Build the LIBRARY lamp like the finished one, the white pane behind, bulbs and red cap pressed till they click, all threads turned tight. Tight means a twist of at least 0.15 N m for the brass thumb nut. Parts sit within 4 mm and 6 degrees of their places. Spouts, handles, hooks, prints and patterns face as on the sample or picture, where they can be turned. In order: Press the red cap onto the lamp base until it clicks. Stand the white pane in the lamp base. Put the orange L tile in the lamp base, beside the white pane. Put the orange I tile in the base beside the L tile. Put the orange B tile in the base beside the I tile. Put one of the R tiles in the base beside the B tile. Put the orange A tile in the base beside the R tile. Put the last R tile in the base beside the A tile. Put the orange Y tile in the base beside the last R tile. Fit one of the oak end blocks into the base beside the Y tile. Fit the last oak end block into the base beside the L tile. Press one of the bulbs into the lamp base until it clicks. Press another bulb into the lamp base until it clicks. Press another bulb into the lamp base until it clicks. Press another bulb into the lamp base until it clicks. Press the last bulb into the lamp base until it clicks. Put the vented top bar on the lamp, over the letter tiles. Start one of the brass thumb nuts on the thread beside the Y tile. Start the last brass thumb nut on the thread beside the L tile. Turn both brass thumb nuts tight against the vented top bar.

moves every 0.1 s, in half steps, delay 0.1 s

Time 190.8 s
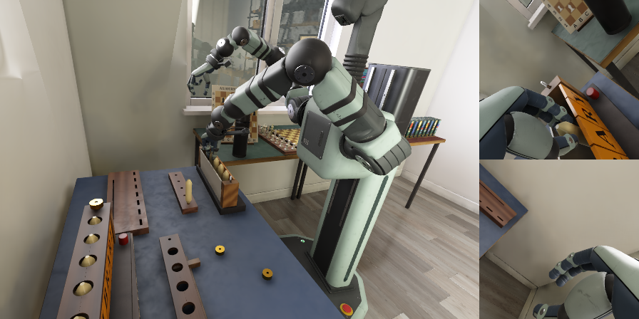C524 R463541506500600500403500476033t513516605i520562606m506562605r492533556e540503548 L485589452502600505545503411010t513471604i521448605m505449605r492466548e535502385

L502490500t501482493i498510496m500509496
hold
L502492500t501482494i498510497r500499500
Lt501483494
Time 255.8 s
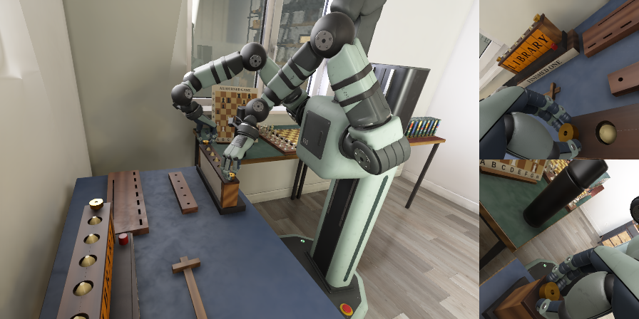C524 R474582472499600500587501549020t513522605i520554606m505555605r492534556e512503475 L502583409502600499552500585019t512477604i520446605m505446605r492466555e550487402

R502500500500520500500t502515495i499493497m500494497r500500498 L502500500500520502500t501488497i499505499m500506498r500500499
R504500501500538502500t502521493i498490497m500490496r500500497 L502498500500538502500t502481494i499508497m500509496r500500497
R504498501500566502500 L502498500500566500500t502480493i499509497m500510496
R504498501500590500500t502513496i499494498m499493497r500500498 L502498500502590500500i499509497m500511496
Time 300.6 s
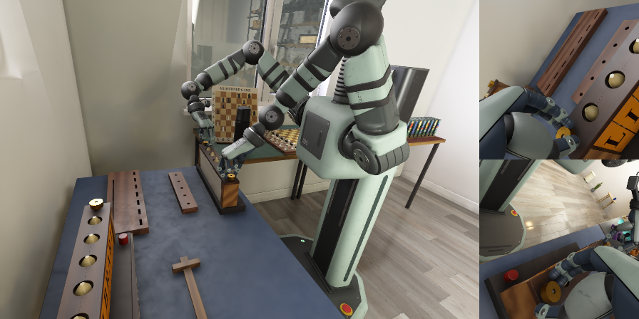C524 R474582473499600500572501430032t512517604i520561605m506561606r491534555e513500511 L502584410501600499596499528010t513473604i520453604m506446605r491463547e554485382

hold
hold
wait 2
R504498497
hold
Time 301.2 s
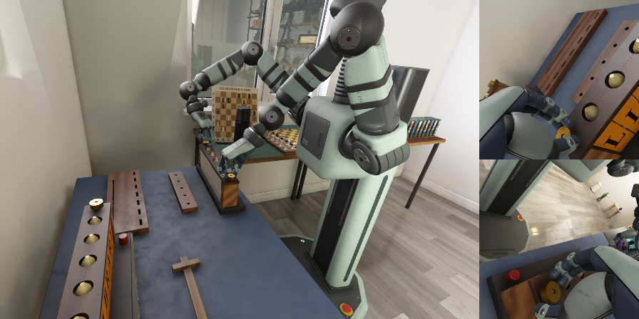C524 R474582473499600500574501433032t513517604i520561605m506561606r491534555e513501510 L502584410501600499596499528011t513473603i519453604m506446605r491463547e554485381

R502498496502500500500
hold
hold
hold
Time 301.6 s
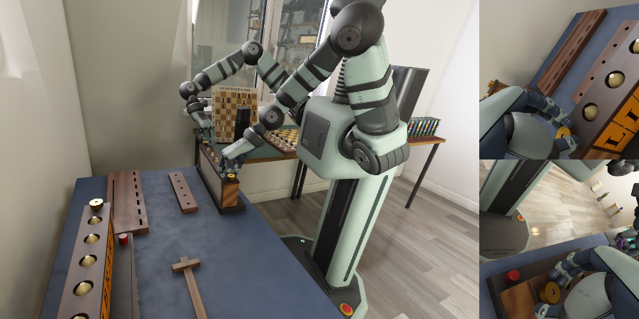C524 R475582472499600500574501433032t513517604i520561605m506561606r491534555e513500510 L502584410501600499596499528011t513473603i519453604m506446605r491463547e554485381

R502498498500502500500t500503500i500497500m500496499
Rt500506500i500494500m500494499
R502498498500502500500t500509500i500491500m500495500
R502498496500502500500t500508500i500496500m500496500 Li500502499m499513494
R502498496500504500500t500503500i500496500m500496500
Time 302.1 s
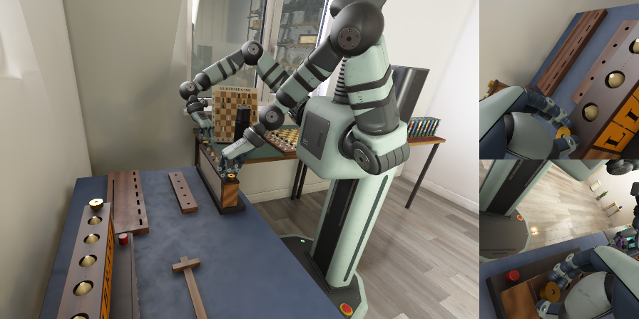C524 R475582472499600500574501433024t513521604i520557605m506557605r491534555e513500510 L502584410501600499596499528011t513473603i519453604m506446605r491463547e554485381

R504498499500506500500t500497500i500496500m500495500
R504498499500520502500t500508498i499496499m499497499
R502498498500534502500t502518494i499494498m499494497r500500497
R502498498500544500500t502519494
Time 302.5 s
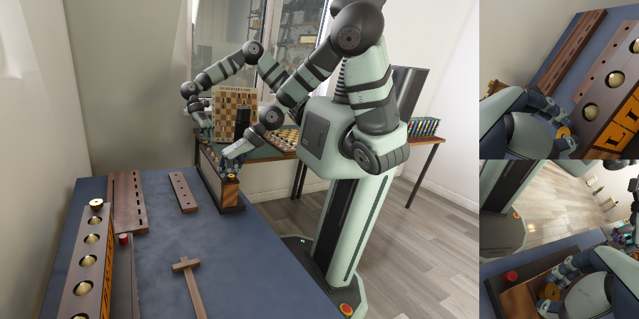C524 R475582472499600500568501427018t512523604i520552605m505553606r491534555e514500512 L502584410501600499596499528011t513473604i520453604m506446605r491463547e554485381

R502498496500546500500i499493498m500492497
R502498496500530500500t504518494m500490496r500500498 Li500501500
R501496496500512500500t506520493i498492497m499489495r500500498
Rt507523492i498492497m499487495r500500498 L503500490
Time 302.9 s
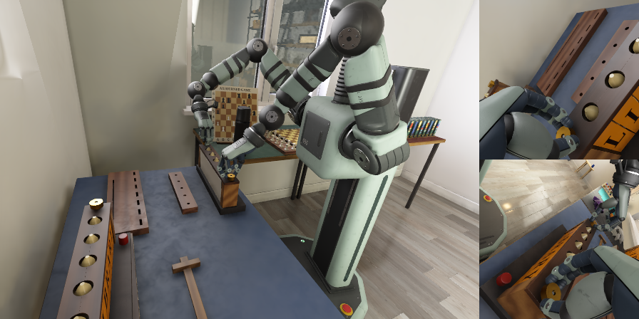C524 R475583473499600500545500411015t510525604i520551605m506555605r491534552e518498517 L503584410501600499596499528011t513473603i520452604m506446605r491463547e554485381

Rt507524490i498491496m499487494r500500498
R501498496502504502500r500501498
R501498496502520502500t508524490r500501498
R501496496500540500500e519494529
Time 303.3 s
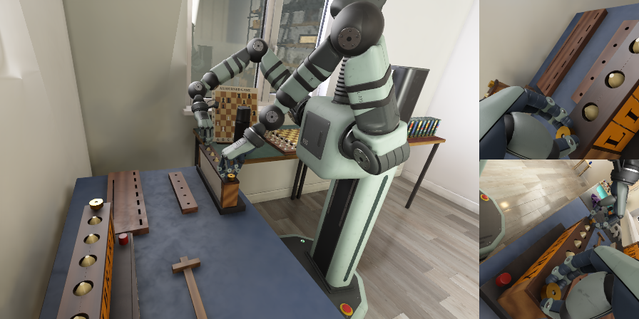C524 R475583473499600500544500410014t510526604i520551605m505554605r491534550e518498517 L503584410501600499596499528011t513473603i520452604m506446605r491463547e554485381

R501496496500550500500
R501496496500548502500t510524491i498491497r500501499
R499496496500532502500 Li500501500m498514493
Rt514524490m499486494r500501499
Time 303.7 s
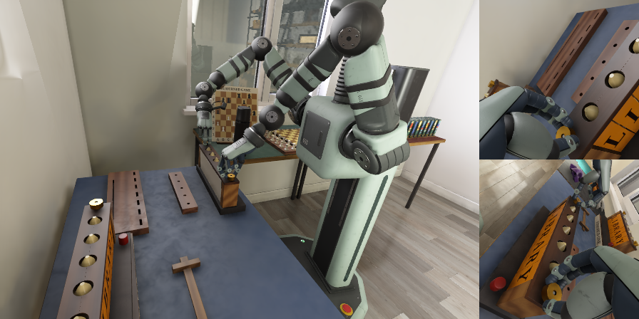C524 R475583473499600500513501401013t506526603i520550604m505554605r491535548e523495523 L503584410501600499596499528011t513473603i520452604m507446605r491463547e554485381

hold
Rt516524490
Rt513518494i498494498m500490496 Lt495486495m500511495
Rt504506499i499498499m500496499 Lt498495499i500500499m500504499
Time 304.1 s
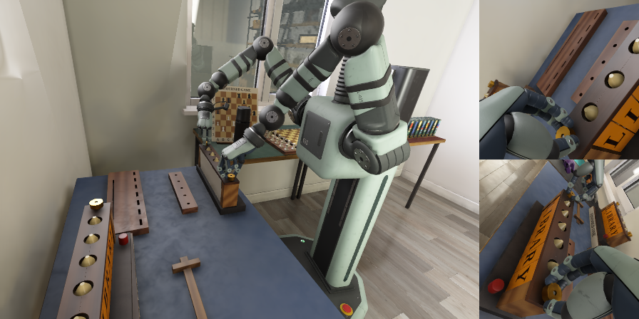C524 R475583473499600500508500400013t506527603i520549604m504554605r491536547e524495524 L503584411501600499596499528011t513473603i520452604m505446605r491463547e554485381

Rt499500500i500500499m501500500 Lt500501500i500499500m500499500
Rt500499500i500501500m500501500
Li500499501m500499500
Rt502500500i499501500m500501500 Lt498500500i500499500
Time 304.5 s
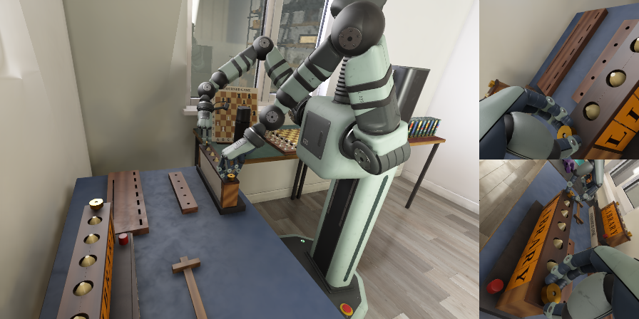C524 R475582472499600500507500400017t504524603i521551604m505555605r491536547e524495524 L503584410501600499596499528015t516475604i520451604m505444605r491463547e554485381

Rt501498500i499502500m500503500 Lt497502500i500497500m500497500
Rt503493500i500508500m500507500r500499502 Lt496507500i500490500m500494500r500501502
Rt505489500i500513500m500510500r500499504 Lt495512500i500486501m500491500r500502505
Rt505491501r500499504 Lt496513500i500488501r500502506
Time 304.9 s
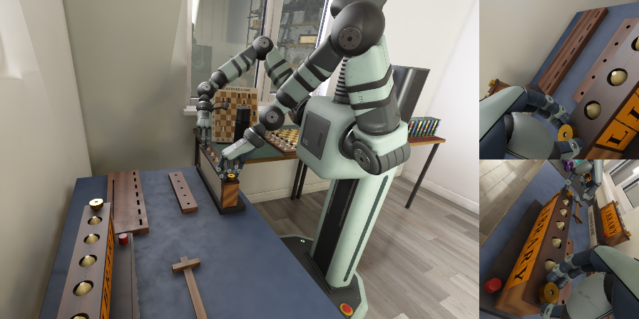C524 R474582472499600500507500400026t507520604i520557605m505560605r491536548e524495524 L503584409501600499596499528025t514479604i520444605m505440605r491464548e554485381

Rt504496501i499506501m500503500r500499505 Lt499506500r500501505
Rr500499504 Lt501501500r500501503
Rr500499504 L502496498r500501502
R502488498t501500500 L502486498
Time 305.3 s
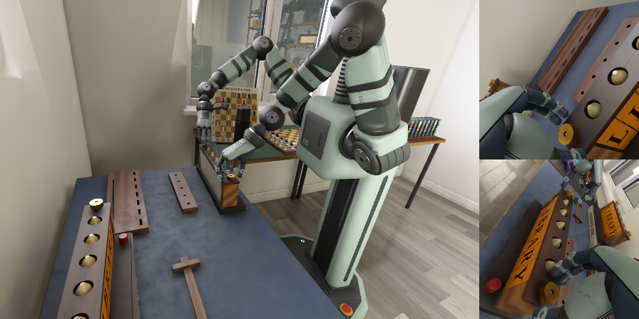C524 R474582472499600500507500400039t512513605i520565605m505565605r491534553e524495524 L503584409501600499596499528040t512488604i520435605m505435605r491466554e554485381

R502474500 L502474498
R502456502 L504458497
R501444508 L505444491
R497430520 L509432477e543492449
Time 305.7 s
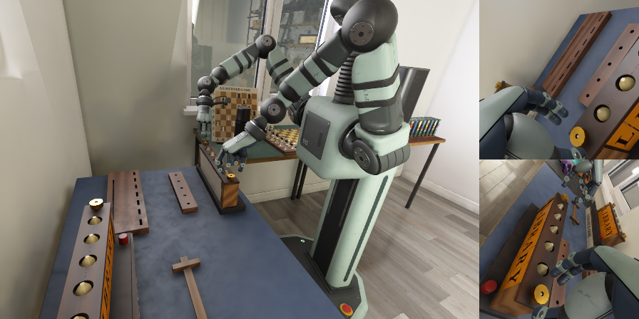C524 R474576473499600500507500400039t512514605i520565606m505565605r491534556e526493524 L503577409501600499596499528039t513487604i520435605m505435605r491467555e558483379

R494422533 L511424463e536506420
R491428539 L514428455e531516415
R491438541 L514438455e526520427
R494454533 L511454465e522514452
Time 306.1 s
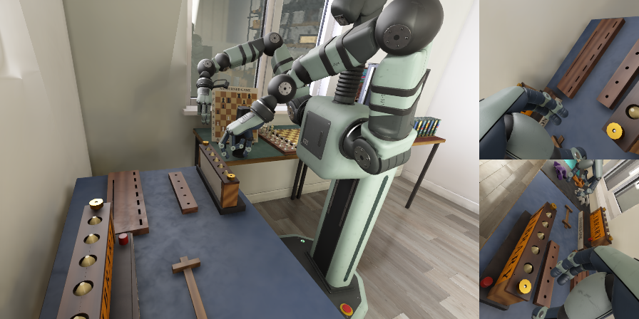C524 R473560480498600500507500400039t512514605i520565606m505565605r491534556e533490528 L505562401501600499596500528039t513487604i520435605m505435605r491467555e567483365

R495468522 L507470477
R498484512 L504484488
hold
hold
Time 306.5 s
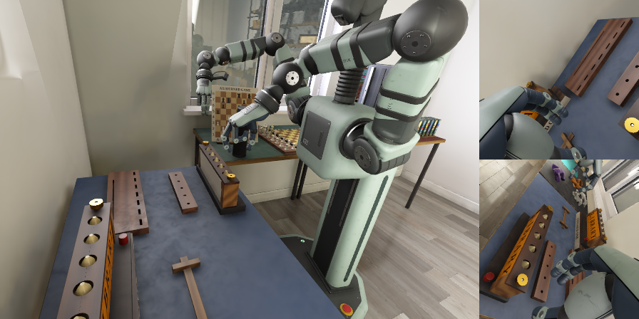C524 R472555485499600500507500400039t512514605i520565606m505565605r491534556e535490530 L506556397501600499596499528039t513487604i520435605m505435605r491467555e572485358

hold
hold
hold
hold
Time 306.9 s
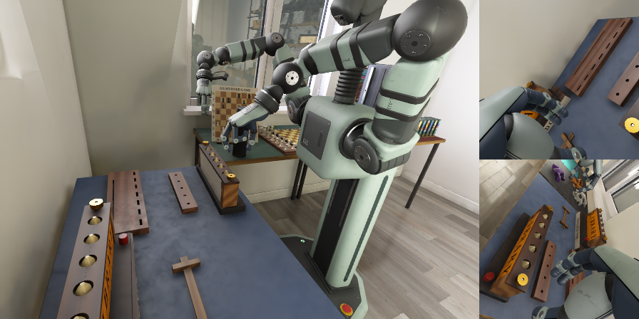C524 R472555485499600500507500400039t512514605i520565606m505565605r491534556e535490530 L506556397501600499596499528039t513487604i520435605m505435605r491467555e572485358

hold
hold
hold
hold
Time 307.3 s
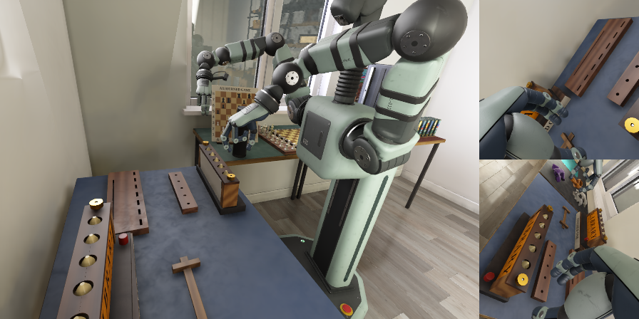C524 R472555485499600500507500400039t512514605i520565606m505565605r491534556e535490530 L506556397501600499596499528039t513487604i520435605m505435605r491467555e572485358

done
